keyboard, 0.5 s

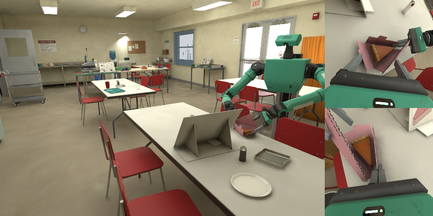R 568 621 1560, 8 70 -71, -99 0 -11, 1. L 672 563 1441, -63 70 34, 11 -34 93, 98. Base. Camera 1394, -1 27 96, 100 2 0

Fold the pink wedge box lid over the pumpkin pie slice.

R> x1 L> d3 f11 s8 i10 q12 l5 z2
